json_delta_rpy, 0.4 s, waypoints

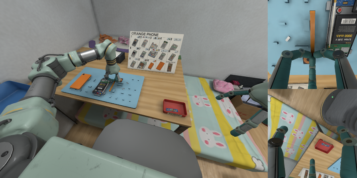R 334 -308 198, 0 0 -100, 0 100 0, 142, tips 0 -82 147, 71 41 147, -71 41 147. L 536 280 41, 0 0 -100, -50 87 0, 4, tips 0 12 133, 9 -6 133, -6 -3 132. Base. Camera 101 20 499, 64 17 -75, 26 -97 0

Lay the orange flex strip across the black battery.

{"right": {"position": {"x": 0.1, "y": 0.3, "z": 0.0}, "rotation": {"roll": -0.1, "pitch": 0.0, "yaw": 0.0}}, "left": {"position": {"x": -19.4, "y": 71.5, "z": -0.2}, "rotation": {"roll": -0.1, "pitch": 0.1, "yaw": 0.7}, "grip": 0.00, "thumb": {"thumb_x": 0.0, "thumb_y": -3.0, "thumb_z": -2.0}, "index": {"index_x": -4.0, "index_y": 4.0, "index_z": -3.0}, "middle": {"middle_x": 1.0, "middle_y": 0.0, "middle_z": 0.0}}}
